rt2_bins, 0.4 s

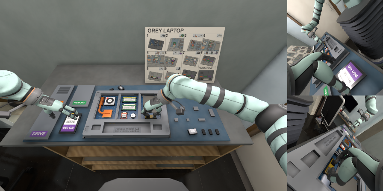R 425 -34 39, 0 -4 -100, 0 100 -4, 7, tips 14 25 90, 15 54 92, 5 36 62. L 396 332 78, 1 -1 -100, -1 100 -1, 81, tips 13 8 104, 20 -86 105, 5 -87 105. Base. Head 0 43. Camera 140 1 525, 64 0 -77, 0 -100 0

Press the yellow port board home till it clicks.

0 127 127 112 127 128 128 232 128 128 128 128 128 128 128 128 128 128 128 128 128 128 128 0 128 128 128 128 128 128 128 128 128 128 128 128 128 128
